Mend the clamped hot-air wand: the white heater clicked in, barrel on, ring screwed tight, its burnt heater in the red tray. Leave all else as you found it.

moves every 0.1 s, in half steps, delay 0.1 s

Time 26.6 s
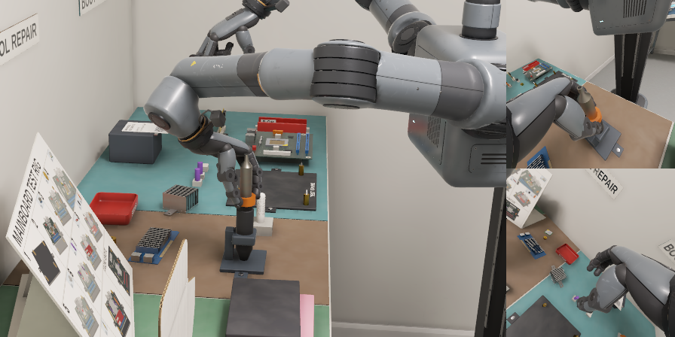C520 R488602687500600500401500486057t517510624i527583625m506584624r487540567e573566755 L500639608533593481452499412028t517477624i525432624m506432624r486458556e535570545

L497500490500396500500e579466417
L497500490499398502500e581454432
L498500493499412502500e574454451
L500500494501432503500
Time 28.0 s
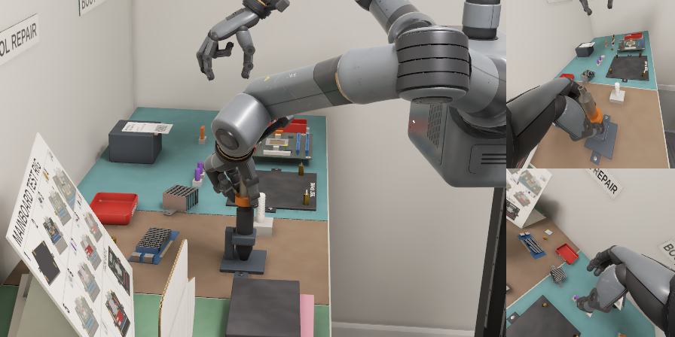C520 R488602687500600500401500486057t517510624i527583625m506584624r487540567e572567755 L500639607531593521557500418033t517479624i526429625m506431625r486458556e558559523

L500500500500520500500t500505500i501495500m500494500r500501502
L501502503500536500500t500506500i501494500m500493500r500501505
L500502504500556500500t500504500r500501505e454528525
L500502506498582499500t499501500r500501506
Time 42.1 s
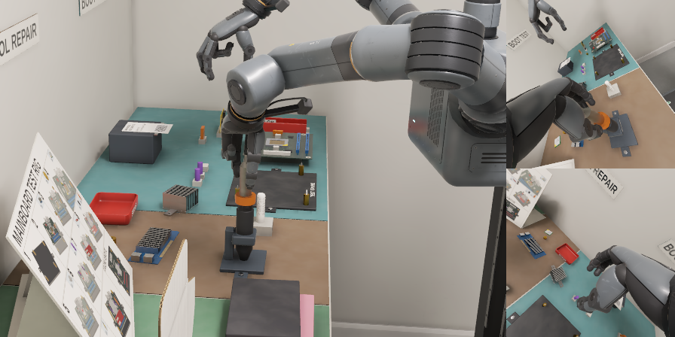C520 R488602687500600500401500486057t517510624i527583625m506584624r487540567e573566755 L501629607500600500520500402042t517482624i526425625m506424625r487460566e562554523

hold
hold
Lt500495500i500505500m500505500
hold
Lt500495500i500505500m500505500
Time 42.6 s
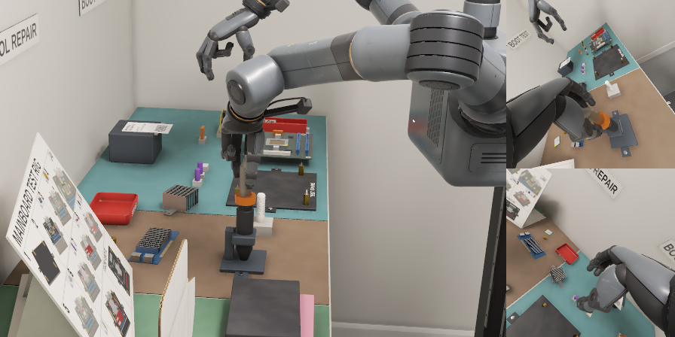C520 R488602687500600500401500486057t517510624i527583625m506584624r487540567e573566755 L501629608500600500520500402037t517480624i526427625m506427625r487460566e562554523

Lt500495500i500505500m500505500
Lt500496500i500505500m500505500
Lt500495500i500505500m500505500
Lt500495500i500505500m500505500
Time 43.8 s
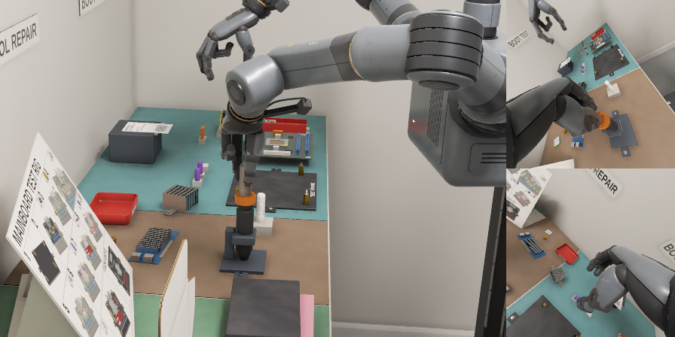C520 R488602687500600500401500486057t517510624i527583625m506584624r487540567e573566755 L501629607500600500520500402012t517468623i525439625m506439624r487460564e562554523

L502492501t505465483m500518491r500500497
L500490500500498500500
L500492500500494500500r500500497
L500492500500490500500
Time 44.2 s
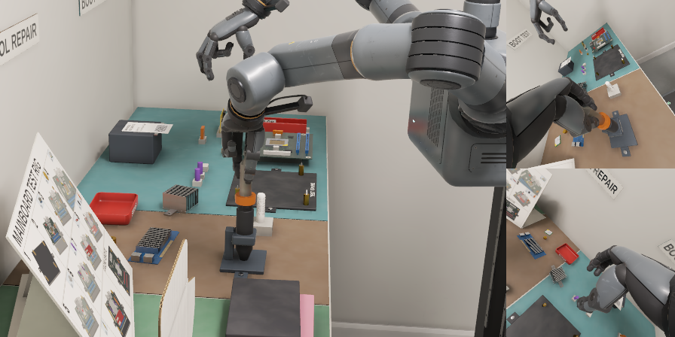C520 R488602687500600500401500486057t517510624i527583625m506584624r487540567e573566755 L501628607500600500521500402012t516467623i525439625m506439624r487460561e562554522

L500490500500486500500
L501486503499484502500r500499498
L502488501500486500500
L502484501500492500500
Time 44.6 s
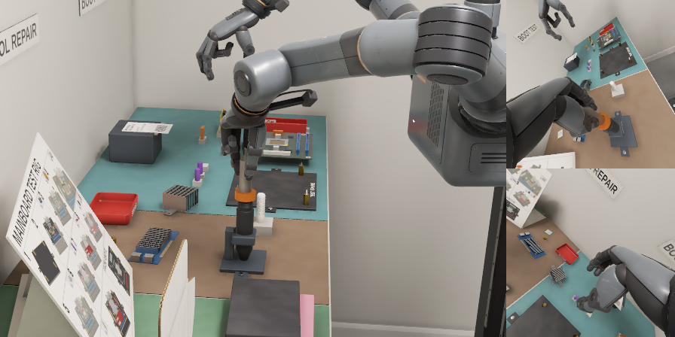C520 R488602687500600500401500486057t517510624i527583625m506584624r487540567e573566755 L501626608500600500531500405012t516467623i525439625m506439624r487459558e564552522

L500480500r500499499
L500486500
L500494500
hold
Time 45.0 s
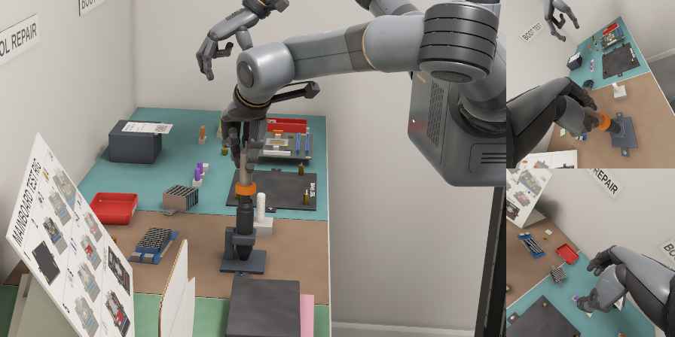C520 R488602687500600500401500486057t517510624i527583625m506584624r487540567e573566755 L501623608500600500533500406012t516467623i525439625m506439624r487458557e566551522

hold
L500486500t505467484i498519492m500517491r500499499
R501500496500498500500 L500470500t505469486i499518493m500516492
R504502478500494500500 L500454500t505471488i499517494m500515493e512486502
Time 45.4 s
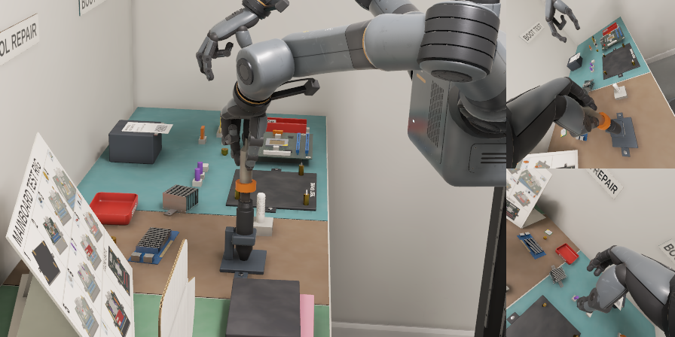C520 R488602687500600500401500486057t517510624i527583625m506584624r487540567e573566755 L501621608500600500533500406012t516467623i525439625m506439624r486457556e566551522

R509506454500490500500 L501444498t504473489i499516494m500514493
R512510430500486500500 L501438498t504474490
R513512409500482500500 L501440492i499515494m500513494
R516514401500480500500 L501448470t504475490
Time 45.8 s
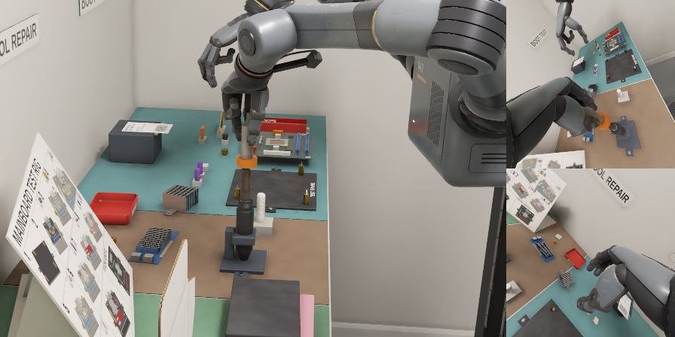C520 R490603675500600500403500477057t517510624i527583625m506584624r487540567e564572754 L501609607500600500533500406012t517468623i525439625m506439624r486457556e569548522

R516514401500480500500 L503460446
R517512399499480502500 L509478426i499514495
R517512399499480502500 L509494414t503475491m500512495e550518474
R516512401500482500500 L509502409e552518477
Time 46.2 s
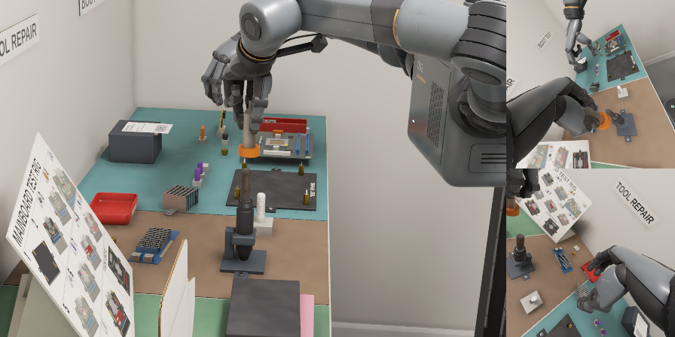C520 R493606654500600500407500462057t517510624i527583625m506584624r487540567e546581746 L502602595500600500533500406012t517468623i525439625m506440624r486457556e577550517

R515512403498482499500 L509504409e549520478
R515512403498480499500 L511504410
R517514404500480500500 L509504414
R517514404500480500500 L508502428
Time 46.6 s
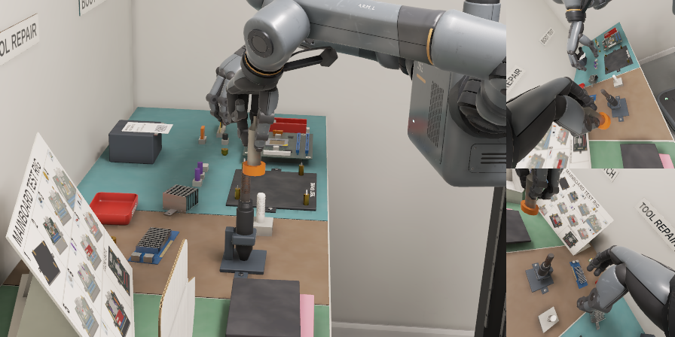C520 R497609632500600500414501449057t517510624i527583625m506584624r487540567e531585732 L504602575500600500533500406012t517468624i525439625m506440624r486457556e588555513

R515514405497480501500 L505500446
R514520411497482501500 L502500473
R514528424498484499500 L500500494
R509534454498490499500
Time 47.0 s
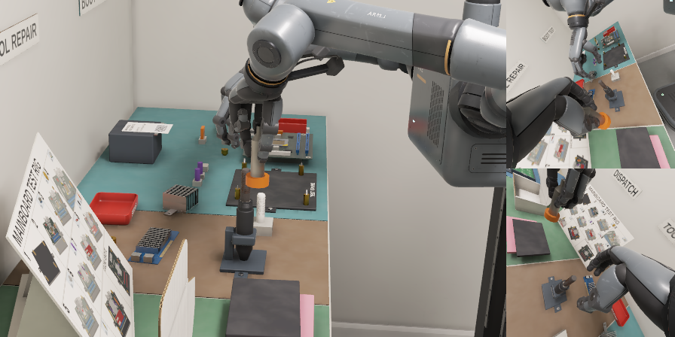C520 R500613611500600500422501437057t517510624i527583625m506584624r487540567e521587716 L505603565500600500533500406012t517468624i525439625m506440624r486457556e593557511

R503532482
R501520498
R501506503499500502500
hold
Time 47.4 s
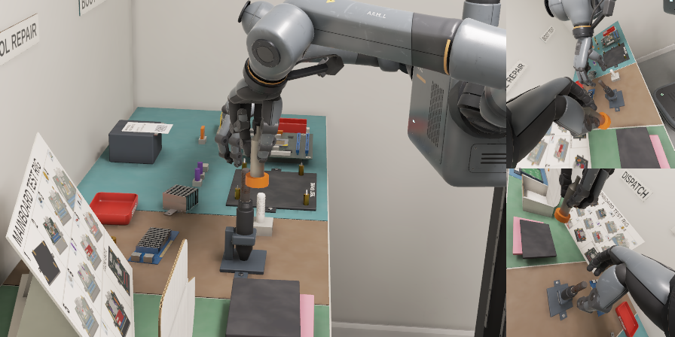C520 R501619607501600500424500435057t517510624i527583625m506584624r487540567e519590711 L505603565500600500533500406012t517468624i525439625m506440624r486457556e593557511

hold
hold
hold
hold
R497514497t500505500i500495500m500495500
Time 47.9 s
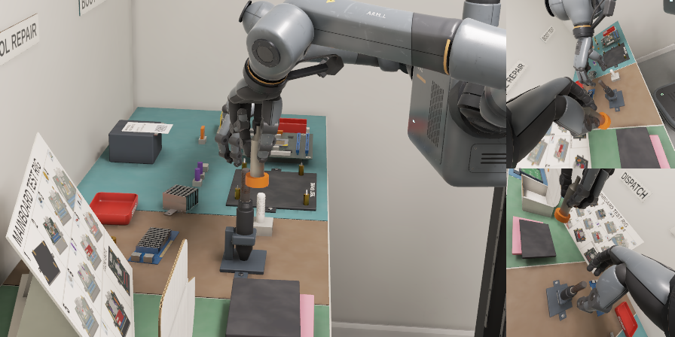C520 R501619607500600500424500435057t517510624i527583625m506584624r487540567e519590711 L505603565500600500533500406012t517468624i525439625m506440624r486457556e593557511

R495528492
R496532494i500495500m500495500
R499530497t500504500i500495500m500495500
R500526500t500504500i499495500m500495500
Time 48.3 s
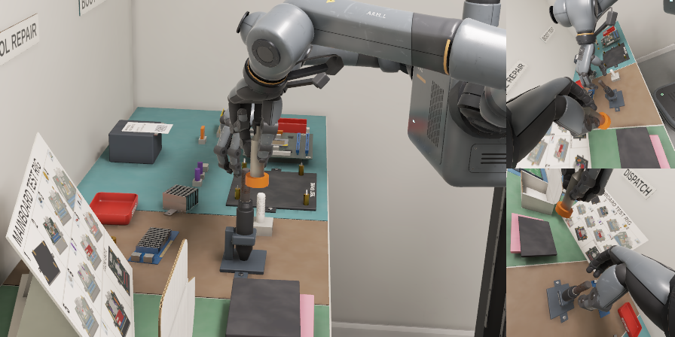C520 R500624606500600500424500435047t517515624i526578625m506579624r487540567e519592711 L505603565500600500533500406012t517468624i525439625m506440624r486457556e593557511

R502522501t500504500i499494500m500495500 Lt502476491
R502516501t500504500i499494500m500495500
R500506500t500504500i499494500m500495500
Rt500504500i499494500m500495500
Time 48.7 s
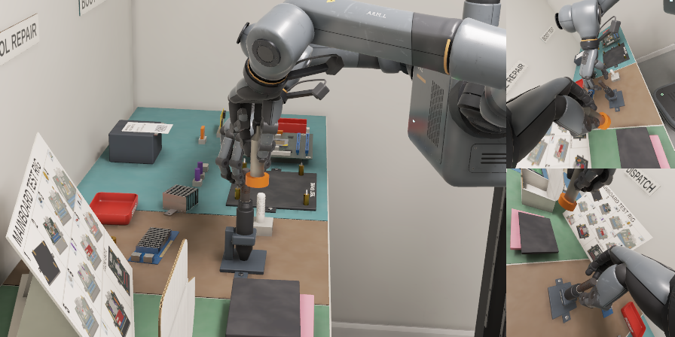C520 R500628606500600500424500435036t517519624i526571625m506572624r487540567e520594711 L505603565500600500533500406012t517468623i525439625m506440624r486457556e593557511

Rt500504500i499494500m500495500
Rt500505500i499494500m500495500
Rt500505500i499494500m500495500
Rt500505500i499494500m500495500
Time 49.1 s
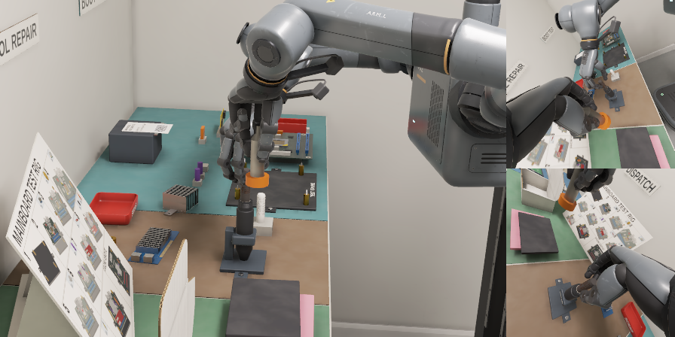C520 R500628606500600500424500435024t517524624i525564625m506566625r487540567e520594711 L505603565500600500533500406012t516468623i525439625m506440624r486457556e593557511

Rt500505500i499493500m500495500
Rt500505500i499493500m500495500
Rt500505500i500499499m500495500
Rt500505500i500500499m500495500
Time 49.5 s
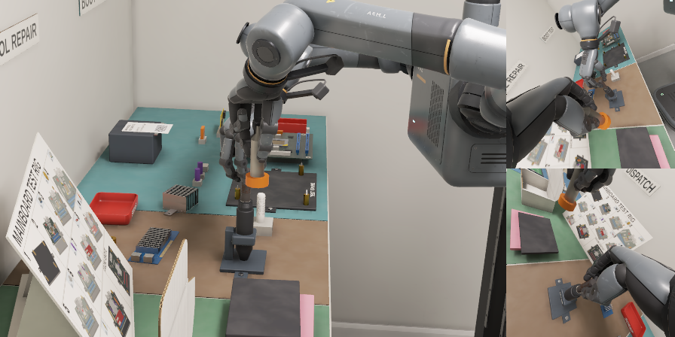C520 R500628606500600500424500435012t517530624i524558626m506560625r487540567e520594711 L505603565500600500533500406012t516468623i525439625m506440624r486457556e593557511

Rt500505500m500500499
Rt500504499i499494499m500498499r500500499
Rt501508497i499491498m500495497r500500497
Rt501511496i499489497m500492497
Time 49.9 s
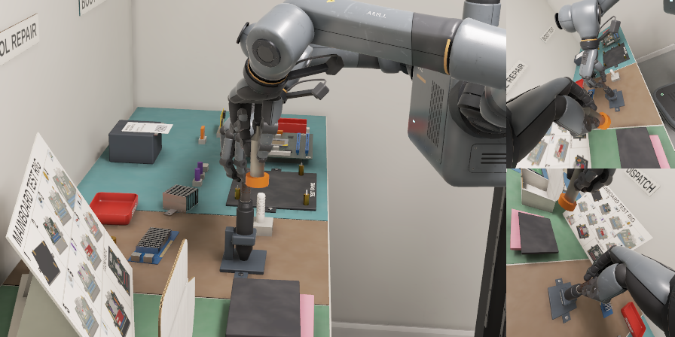C520 R500628606500600500424500435010t517533624i524558625m506560625r487540566e519594711 L505603565500600500533500406012t516468623i525439625m506440624r486457556e593557511

Rt502521492i499486495m500488495r500500497
R501496503t504533484i498481491m500484491r500500497
R501492503t505535483i498480491m500483491r500500497
R500488500t505535482i498480490m500482490r500500497
R500482500t506538479i498478489m500480488r500500497 L502498501
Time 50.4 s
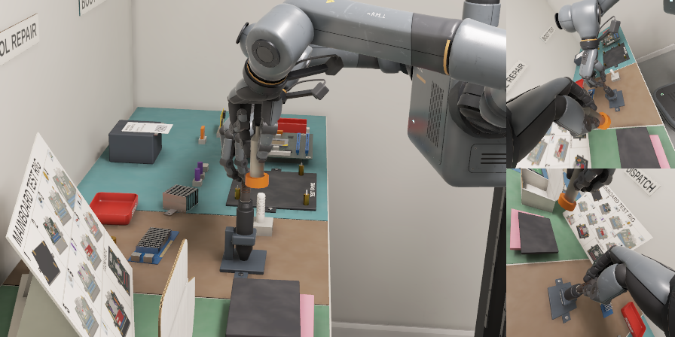C520 R500628606500600500424500435006t517534623i524555625m506558624r487540562e520594711 L505603565500600500533500406012t516468623i525439625m506440624r486457556e593557511

R502474501t506540477i498477488m500479487e498498493
R504468501r500501498e498492495
R504474501t506539478r500501498e498490495
R499476502
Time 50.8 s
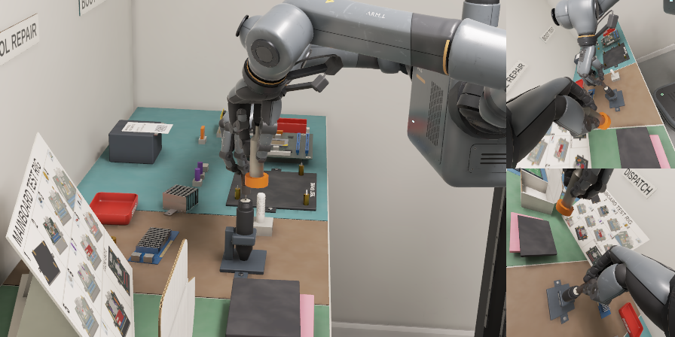C520 R500624606500600499424499435005t517535623i524555625m506559624r487540559e519593711 L505603565500600500533500406012t516468623i525439625m506440624r486457556e593557511

R493474506499502497500
R471474525493508497500r500501499
R449480549485516494500
R431500568479522492500
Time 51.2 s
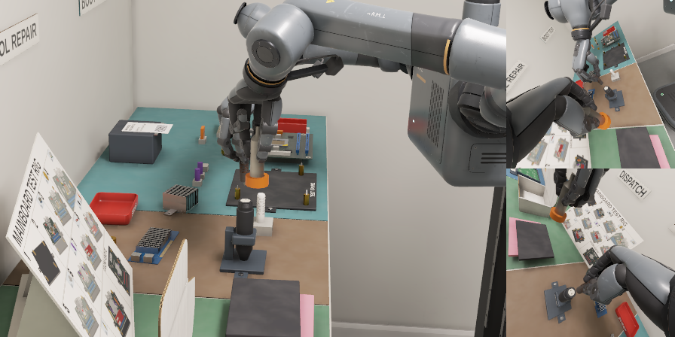C520 R497618608501600497422499437005t517535623i524555625m506559624r487541557e520591713 L505603565500600500533500406012t516468623i525439625m506440624r486457556e593557511

R419522578475526493500
R414532581475528493500
R416532579475528493500
R417530578475526493500
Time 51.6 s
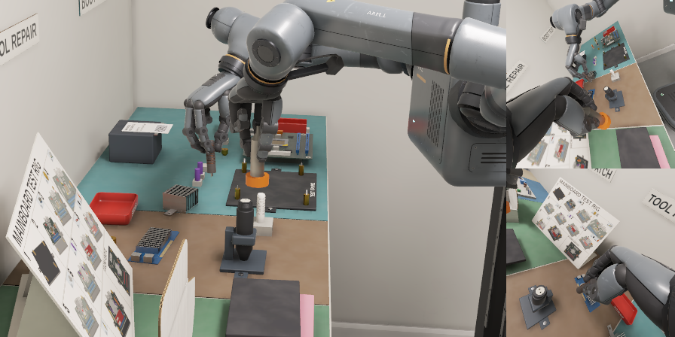C520 R481621623505598479412494453005t517535623i524555625m506559624r487542557e528596728 L505603565500600500533500406012t516468623i525439625m506440624r486457556e593557511

R416530579475526493500
R418530580475528493500
R418532580473528492500e529534520
R417532578473528492500
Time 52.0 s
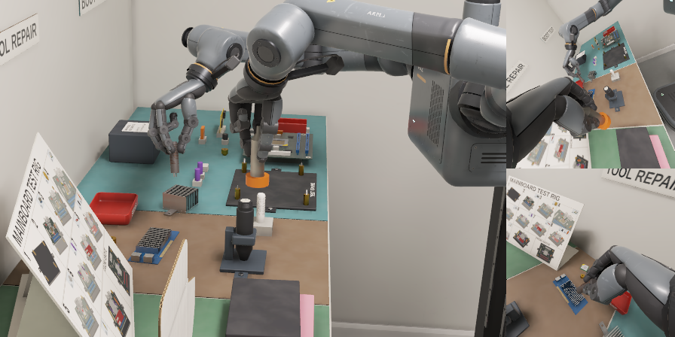C520 R462628640504592460404493474005t516535623i524555625m506559624r487542557e537602736 L505603565500600500533500406012t516468623i525439625m506440624r486457556e593557511

R418532576475528493500
R419530578475526493500
R422530575477526493500
R433526562481524495500
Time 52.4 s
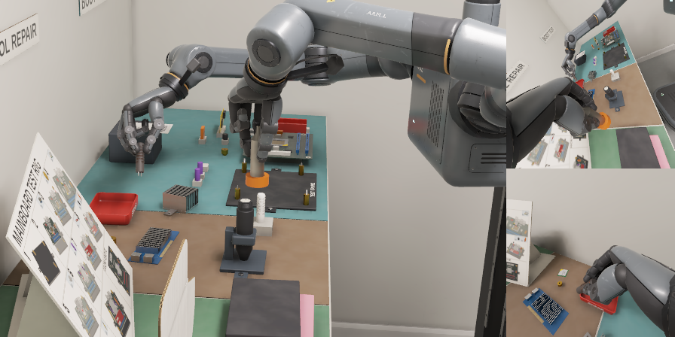C520 R444634657501581442400497495005t516535623i524555625m506559624r487542557e540609737 L505603565500600500533500406012t516468623i525439625m506440624r486457556e593557511

R453520546484518496500
R476510523
R493502506
hold
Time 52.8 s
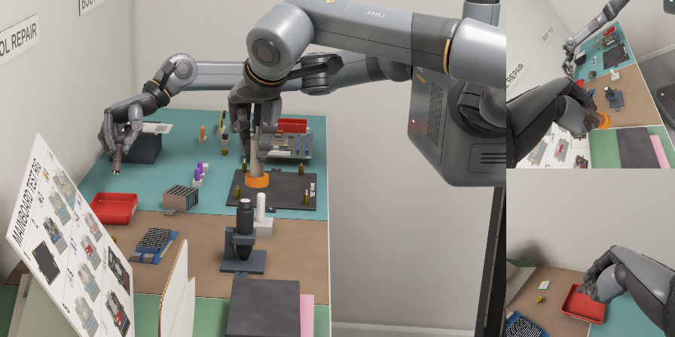C520 R432638667495574433400500507005t516535623i524555625m506559624r487542557e539613735 L505603565500600500533500406012t516468623i525439625m506440624r486457556e593557511

R501498498
R500498500500502500500
hold
hold
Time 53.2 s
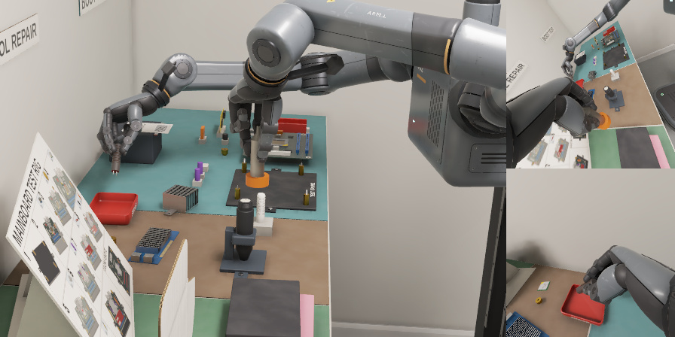C520 R432638667495574433400500508005t516535623i524555625m506559624r487542557e539613735 L505603565500600500533500406012t516468623i525439625m506440624r486457556e593557511

hold
R497526492
R491552484
R490564481
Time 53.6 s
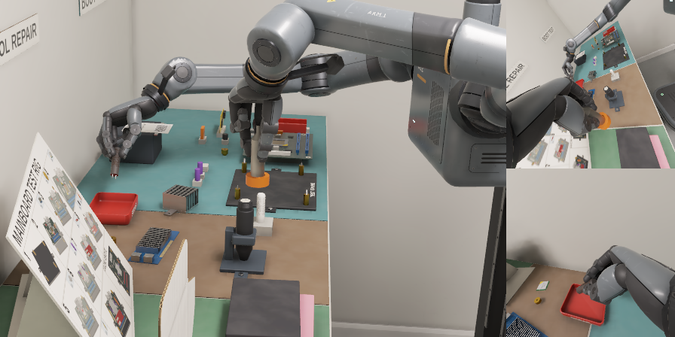C520 R432642666495575434400500508005t516535623i524555625m506559624r487542557e539614734 L505603565500600500533500406012t516468623i525439625m506440624r486457556e593557511

R489558483
R493554485m500478487r500501500
R497546490
R500536494
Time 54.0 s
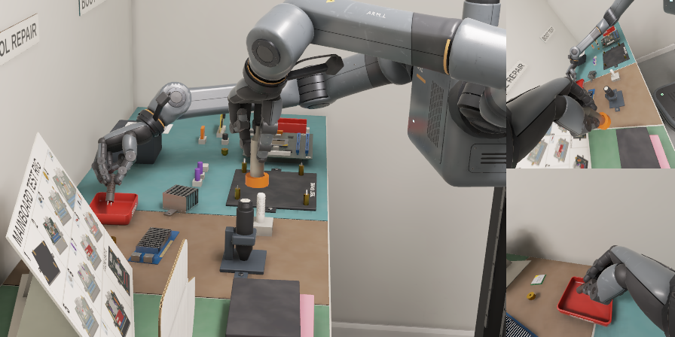C520 R430654662495574433400500508005t516535623i524555625m506558624r486542557e538619729 L505603565500600500533500406012t516468623i525439625m506440624r486457556e593557511

R500528496
R499516497
R500504500
hold
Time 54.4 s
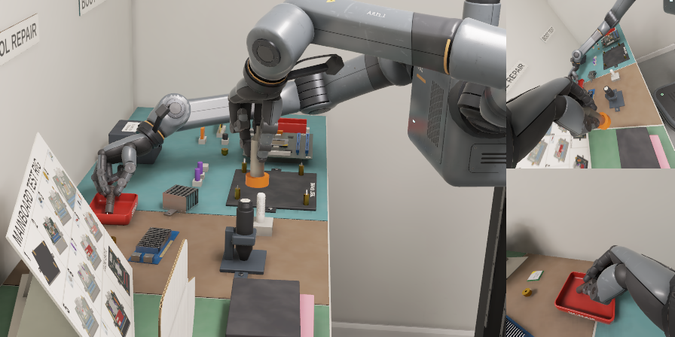C520 R429659661495574433400500508005t516535623i524554625m506558624r486543557e538622727 L505603565500600500533500406012t516468623i525439625m506440624r486457556e593557511

hold
Rt505530486i499483492m500483490
Rt502511497i500494498m500494497
Rt500499500i500501500m500501500
Rt500499500i500501500m500501500
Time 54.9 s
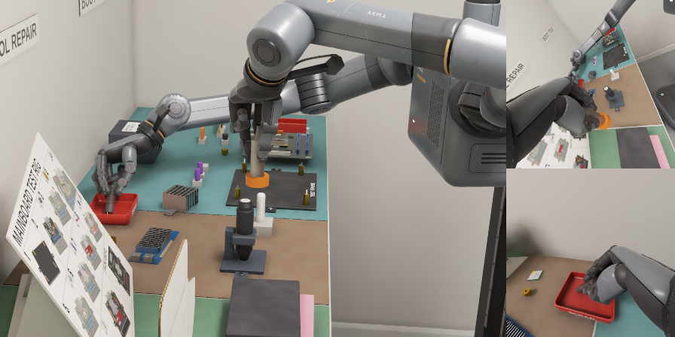C520 R430659661495574433400500508006t517535623i524555625m506559625r486543557e538622727 L505603565500600500533500406012t516468623i525439625m506440624r486457556e593557511

Rt500499500i500501500m500502500 Lt504476491m500512494
Rt500499500i500502500m500502500
Rt500496499i501507499m500505499r500499501
Rt500489500i501515499m500511499r500499505
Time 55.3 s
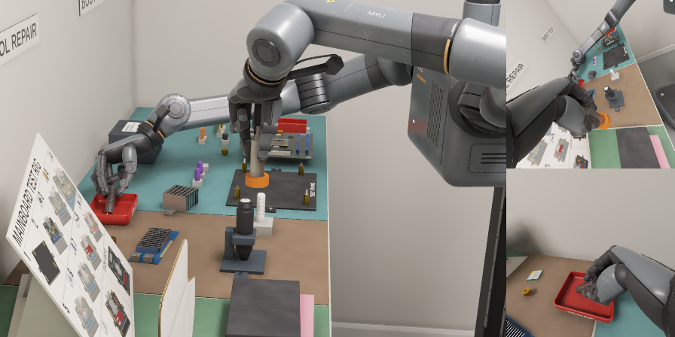C520 R430660661495574433400500508011t516532623i524557625m506562625r486543557e538622727 L505603565500600500533500406012t517468623i525439625m506440624r486457556e593557511

Rt500485501i502518500m500515500r500497507
Rt500483500i502518500m500517500r500498507
Rt500487500i501513500m500513500r500499505
Rm500507500
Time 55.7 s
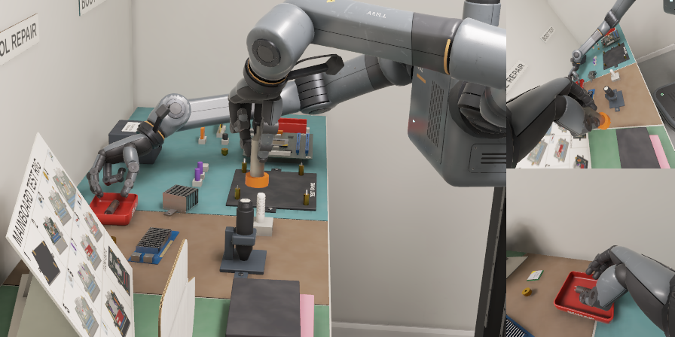C520 R430659661495574433400500508042t516518624i526576625m506577625r487540563e538622727 L505603565500600500533500406012t517468624i525439625m506440624r486457556e593557511

Rm500502500
Rr500500501
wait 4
R500498500
R500494500
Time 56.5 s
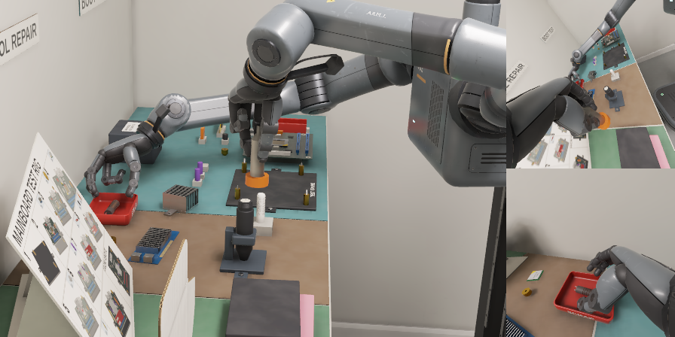C520 R430659661495574433400500508057t516510623i527583624m506584624r487540567e538622727 L505603565500600500533500406012t517468624i525439625m506440624r486457556e593557511

R500488500
R502474505
R502458511
R502436518
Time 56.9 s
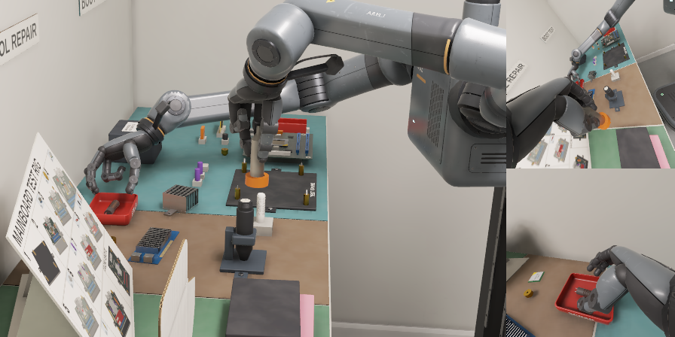C520 R430657662495574433400500508057t516510623i527583624m506584624r487540567e538621728 L505603565500600500533500406012t517468624i525439625m506440624r486457556e593557511

R507420520502498501500
R527416513507490503500
R554424499513482505500
R582452482523474507500e527472540
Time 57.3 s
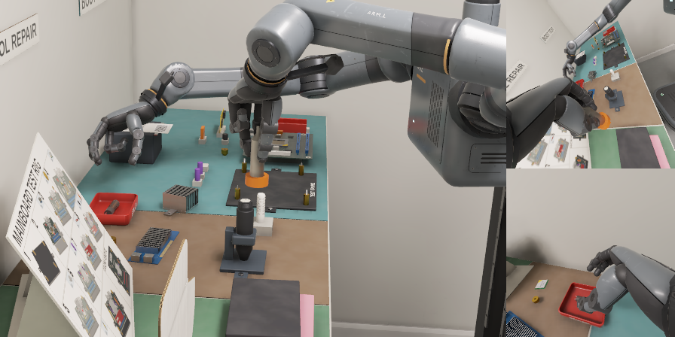C520 R432641665495576435400499506057t516510623i527583624m506584624r487540567e539613734 L505603565500600500533500406012t517468624i525439625m506440624r486457556e593557511

R604480469531468509500 Lt502476491
R614494460532466510500
R616498459533464508500
R617498457533462508500
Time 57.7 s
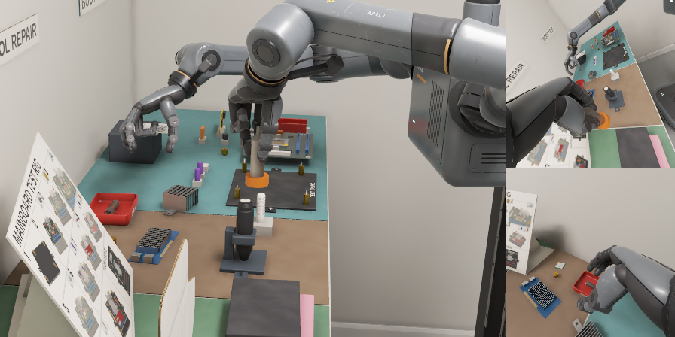C520 R453634660501588452402492483057t516510623i527583624m506584624r487540567e546607743 L505603565500600500533500406012t517468623i525439625m506440624r486457556e593557511

R617500457533462508500
R617502457533464508500
R617502457533464508500
R614506458531466508500
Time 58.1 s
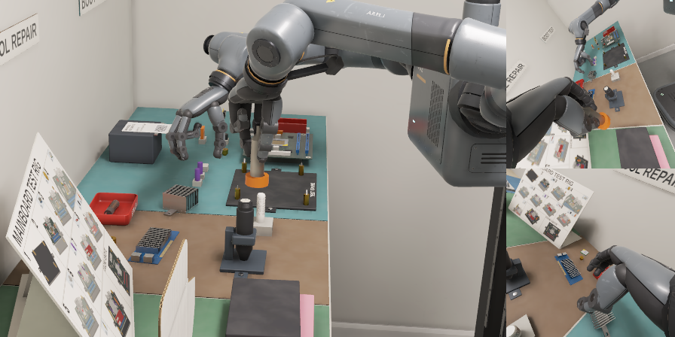C520 R479635652504597477410493456057t516510623i527583624m506584624r487540567e549599747 L505603565500600500533500406012t517468623i525439625m506440624r486457556e593557511

R607514461528470506500
R591528468519478505500
R571540476512486502500
R549538484
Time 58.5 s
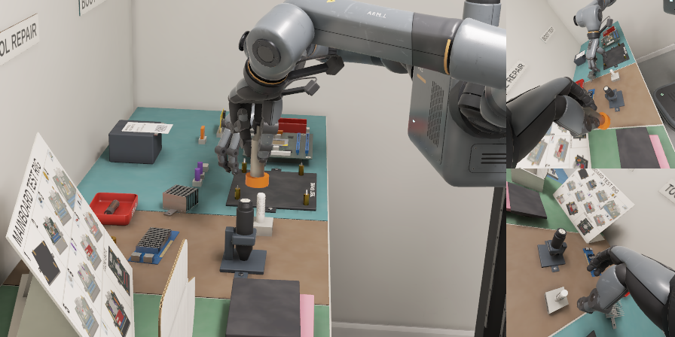C520 R502638645500600497422499437057t516510623i527583624m506584624r487540567e547597747 L505603565500600500533500406012t517468623i525439625m506440624r486457556e593557511

R529530492
R514518497
R503504497500498500500
hold
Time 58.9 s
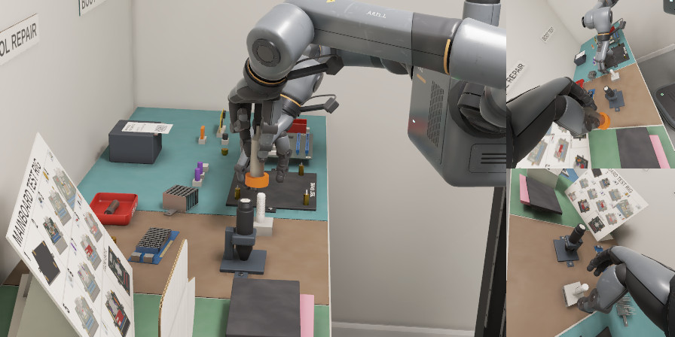C520 R509645643500600500424500435057t516510623i527583624m506584624r487540567e547599746 L505603565500600500533500406012t517468623i525439625m506440624r486457556e593557511

hold
hold
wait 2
R496516505t500506500i499495500m500495500
R491530507502502501500
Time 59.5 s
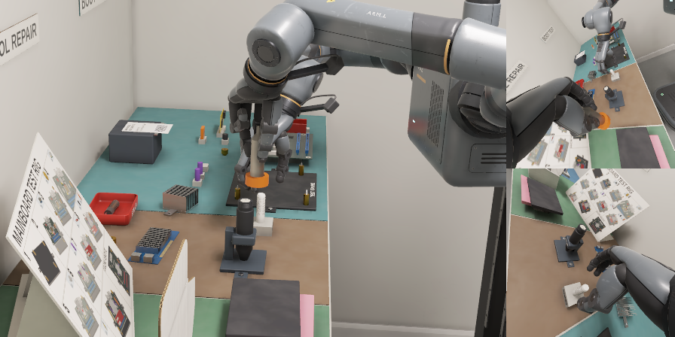C520 R509645642500600500424500435057t516510623i527583624m506584624r487540567e547600746 L505603565500600500533500406012t517468623i525439625m506440624r486457556e593557511

R492532503i499495500m500495500
R497530501t500504500i500495500m500495500
R499528502t500504500m500495500
R502524501i500496500m500495500
